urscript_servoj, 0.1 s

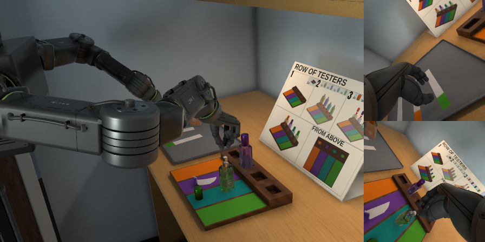R joints 82 36 -93 99 57 -55 46, 571 -63 158, 0 0 -100, 89 46 0, 4, tips 13 31 105, 20 48 105, 6 48 105, -9 34 56, -18 32 50. L joints 78 70 -107 117 31 -56 84, 483 308 77, 0 0 -100, -98 -21 0, 29, tips 13 -19 104, 20 -60 105, 5 -60 105, -9 -34 56, -18 -33 50. Torso joints 752. Base. Camera 344 -901 604, 13 91 -39, 97 -19 -12
servoj([1.4309, 0.6240, -1.6228, 1.7224, 0.9882, -0.9554, 0.7958]) # right
rq_move(243) # right
set_thumb([0.013, 0.031, 0.105]) # right
set_index([0.020, 0.048, 0.105]) # right
set_middle([0.006, 0.048, 0.105]) # right
set_ring([-0.009, 0.034, 0.056]) # right
set_little([-0.018, 0.032, 0.050]) # right
servoj([1.3646, 1.2220, -1.8761, 2.0488, 0.5427, -0.9799, 1.4701]) # left
rq_move(163) # left
set_thumb([0.013, -0.019, 0.104]) # left
set_index([0.020, -0.060, 0.105]) # left
set_middle([0.005, -0.060, 0.105]) # left
set_ring([-0.009, -0.034, 0.056]) # left
set_little([-0.018, -0.033, 0.050]) # left
set_torso([0.752])
set_base([0.000, 0.000, 0.0000])

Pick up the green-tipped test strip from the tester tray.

set_middle([0.006, 0.047, 0.105]) # right
set_little([-0.017, 0.033, 0.051]) # right
servoj([1.3314, 1.2003, -1.8794, 2.0223, 0.5113, -0.9826, 1.5092]) # left
rq_move(162) # left
set_thumb([0.013, -0.018, 0.104]) # left
set_index([0.020, -0.061, 0.105]) # left
set_middle([0.006, -0.061, 0.105]) # left
set_little([-0.018, -0.034, 0.050]) # left
set_base([0.000, 0.000, -0.0002])
